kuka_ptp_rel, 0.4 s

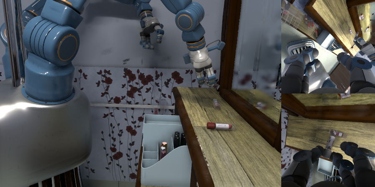R joints -24 27 -63 114 56 27 52, 476 -379 333, 47 1 -88, -58 -75 -32, 23, tips 0 -20 118, 15 36 117, -16 14 120. L joints -17 45 6 70 8 68 110, 527 -70 437, -11 -50 -86, 6 -87 50, 39, tips 0 32 116, 15 -30 117, -15 -30 117. Torso joints 52. Camera -226 -842 473, 64 73 -25, 75 -66 2

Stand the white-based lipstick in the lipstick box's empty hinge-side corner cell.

R: PTP_REL {A1 13.11, A2 -6.95, A3 16.69, A4 4.14, A5 13.62, A6 8.25, A7 -28.26}
R: GRIP(7.9)
L: PTP_REL {A1 -0.80, A2 1.58, A3 0.34, A4 1.07, A5 0.41, A6 -2.51, A7 0.01}
L: GRIP(39.4)
